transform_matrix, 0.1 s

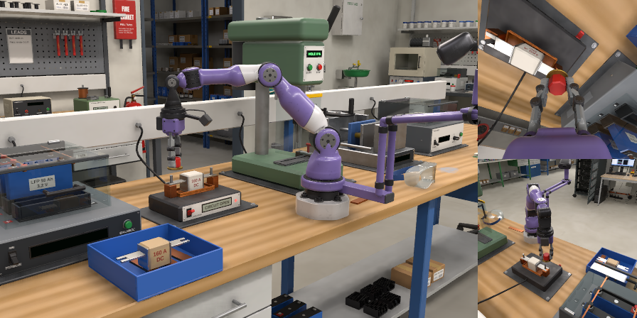R 318 -250 152, 0 1 -100, 82 57 0, 28. Camera 1073 833 447, -66 -72 -22, -74 67 0
matrix: -0.572 0.820 0.000 0.318 0.820 0.572 0.005 -0.250 0.004 0.003 -1.000 0.152; gripper: 0.028

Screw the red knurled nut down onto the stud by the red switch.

matrix: -0.621 0.784 0.006 0.320 0.784 0.621 -0.001 -0.264 -0.004 0.004 -1.000 0.141; gripper: 0.019
